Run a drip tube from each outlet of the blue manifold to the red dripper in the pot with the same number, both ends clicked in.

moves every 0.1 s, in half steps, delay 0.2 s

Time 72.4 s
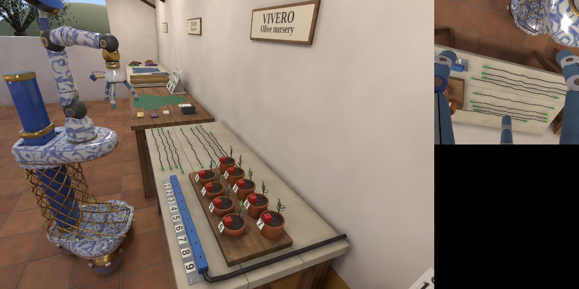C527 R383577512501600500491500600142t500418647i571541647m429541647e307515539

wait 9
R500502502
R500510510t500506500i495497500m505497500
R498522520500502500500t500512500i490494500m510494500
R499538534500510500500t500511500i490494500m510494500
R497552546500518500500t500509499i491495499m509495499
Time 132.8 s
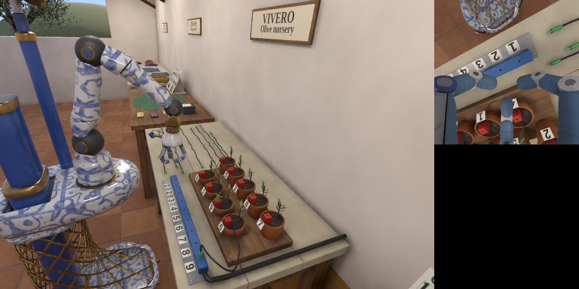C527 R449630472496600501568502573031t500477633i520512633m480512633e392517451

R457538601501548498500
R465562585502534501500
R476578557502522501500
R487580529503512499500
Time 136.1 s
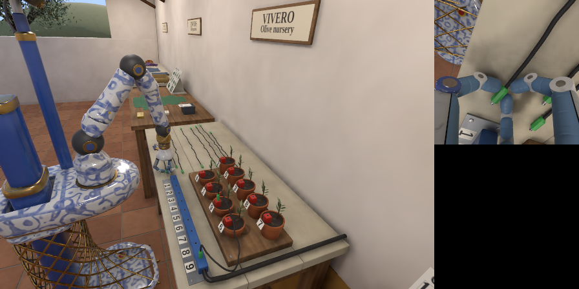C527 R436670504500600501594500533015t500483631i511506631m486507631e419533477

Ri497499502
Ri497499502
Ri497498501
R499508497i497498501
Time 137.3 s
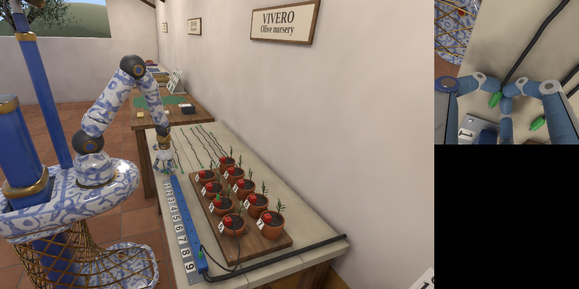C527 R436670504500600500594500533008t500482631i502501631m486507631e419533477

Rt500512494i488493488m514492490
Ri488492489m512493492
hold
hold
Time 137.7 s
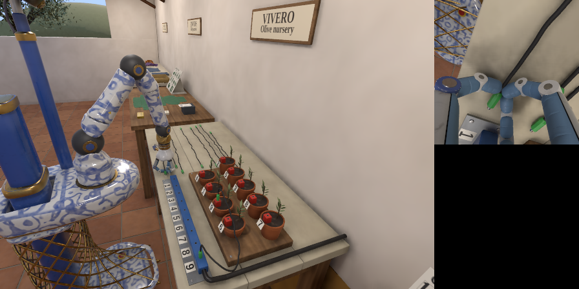C527 R436671504500600500594500533004t500485630i501501630m489506630e419534477

Rt500510495i487492489
hold
R500502500
R502488501
R503468499t500511495m511494492
R502438494t500508496i490493492m507496495
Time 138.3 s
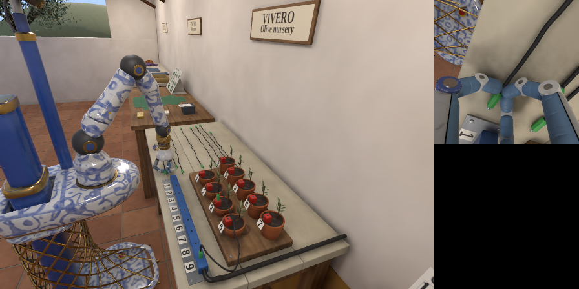C527 R436670504500600500594500533003t500485630i501502630m491506630e418533476

R506420485500502500500t500504498i494495496m503498498
R518428460500506500500t500506497i492494494m505496496
R530446432499512502500t500507496i490493492m507495495
R542466407499524502500t500509495i489492490m509494493
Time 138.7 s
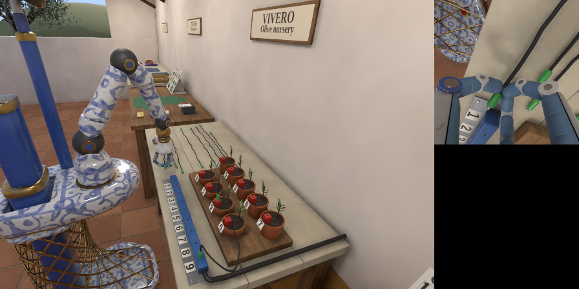C527 R437656501501600500595499532003t500485632i501502631m490506630e410524465

R550482391504534501500t500510494i487491489m510494492
R553488383512542502500t500511493i486491487m512493491
R552486381519546501500t500510494i487491489m510494492
R549486382529546498500t500507496i491494493m506496496
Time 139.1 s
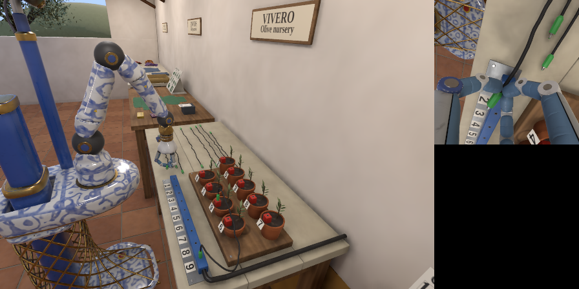C527 R447650479500600503599500512003t500485632i501502632m490506630e406521452

R549488382538548495500t500506497i492494494m505497497
R552490381540548492500i493495494
R552490381539546487500t500507496i491494493m507496495
R549488382539546483500t500509495i489493491m508495494e494522397
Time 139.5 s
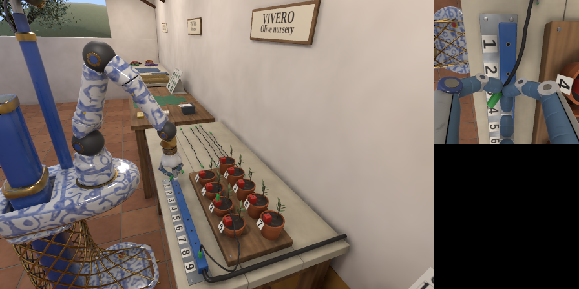C527 R458647453507596527597500475003t500485632i501502632m490506631e406522434

R549488382538548480500t500510494i488492489m510494492
R549492382535548477500t500511493i486491487m511493491
R552496385532548473500t500512492i485490486m513492490
R556500387531548469500t500513492i484490485m513492489
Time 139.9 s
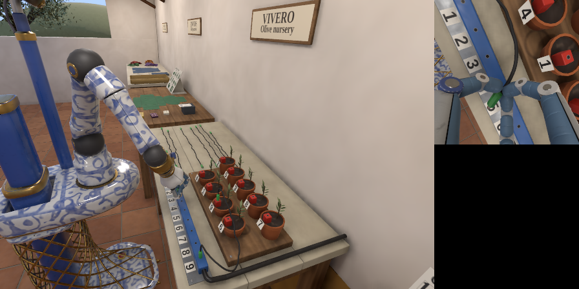C527 R470644428532582547582501443003t500486632i501502632m491506631e405528412

R561504391527544468500
R565510396521536472500
R566514405515528478500m513492489
R558516420508518486500
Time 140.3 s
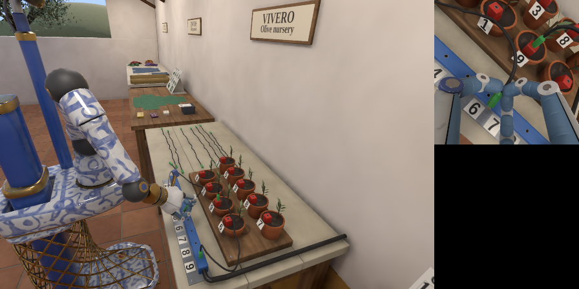C527 R483643402564561547558501419002t500486632i501502632m491506631e402541391

R546518436503508493500
R530516456i484489485
R518512470
R508508486t500511493i486490487m511493491
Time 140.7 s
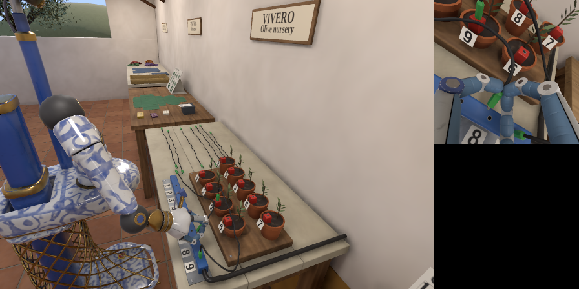C527 R495646385574552543550501413002t500486632i501502632m491506631e405552383

Rt500508496i490493492m507495495
R499500502500502500500t500506496i492494493m505496496
hold
Rm506496496
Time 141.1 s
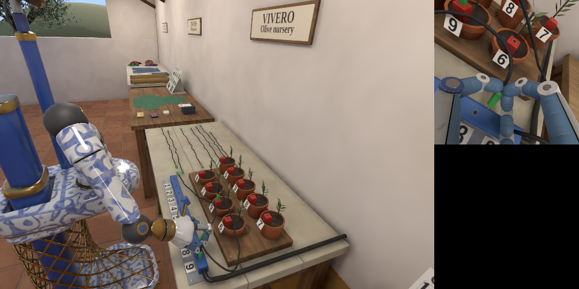C527 R496647382574552542549500413003t500486633i501502633m491506632e406553382

Rt500507496
R499500502t500508495i490493491m507495494
R492508505t500511493i486491487m511493491
R484516509i486490487m512493491
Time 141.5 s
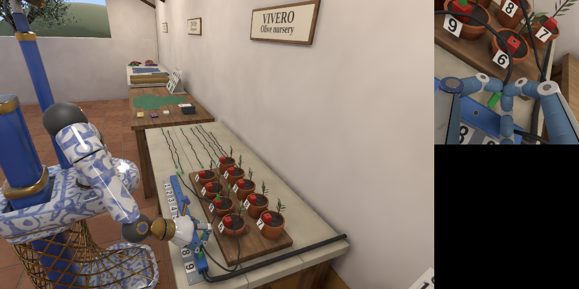C527 R496648382575552542549500413003t500486633i501502633m490506632e406553382

R485520507m512493491
R490520505t500511493
R496520500
R501520498
